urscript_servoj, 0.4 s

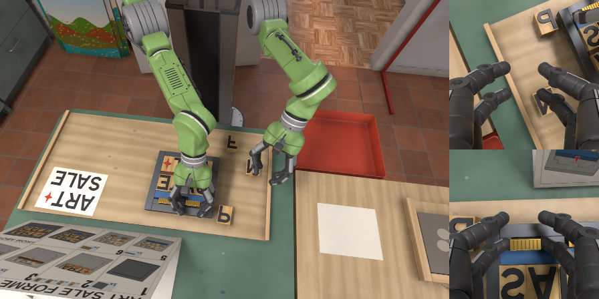R joints -33 18 48 22 3 -75 149, 650 87 52, 51 0 -86, 0 -100 0, 33, tips 18 -24 147, 18 24 147, -18 27 147, -18 -25 147. L joints 20 -29 83 53 52 -102 79, 552 273 122, 45 -21 -87, -42 -91 0, 31, tips 18 23 146, 18 -24 146, -18 -23 146, -18 24 147. Torso joints 782. Base. Camera 834 180 751, -47 -3 -88, -12 99 3
servoj([-0.5751, 0.3138, 0.8407, 0.3915, 0.0450, -1.3018, 2.5931]) # right
rq_move(189) # right
set_thumb([0.018, -0.024, 0.147]) # right
set_index([0.018, 0.024, 0.147]) # right
set_middle([-0.018, 0.027, 0.147]) # right
set_ring([-0.018, -0.025, 0.147]) # right
servoj([0.3420, -0.5031, 1.4405, 0.9199, 0.9070, -1.7768, 1.3834]) # left
rq_move(192) # left
set_thumb([0.018, 0.023, 0.146]) # left
set_index([0.018, -0.024, 0.146]) # left
set_middle([-0.018, -0.023, 0.146]) # left
set_ring([-0.018, 0.024, 0.147]) # left
set_torso([0.782])
set_base([0.000, 0.000, 0.0000])

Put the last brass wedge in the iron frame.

servoj([-0.5750, 0.3168, 0.8375, 0.3899, 0.0441, -1.2998, 2.5942]) # right
rq_move(162) # right
set_thumb([0.018, -0.033, 0.147]) # right
set_index([0.018, 0.033, 0.147]) # right
set_middle([-0.018, 0.020, 0.144]) # right
set_ring([-0.018, -0.026, 0.145]) # right
servoj([0.3419, -0.5019, 1.4398, 0.9189, 0.9067, -1.7766, 1.3834]) # left
set_thumb([0.018, 0.024, 0.146]) # left
set_ring([-0.018, 0.025, 0.147]) # left
set_base([0.000, 0.000, 0.0001])
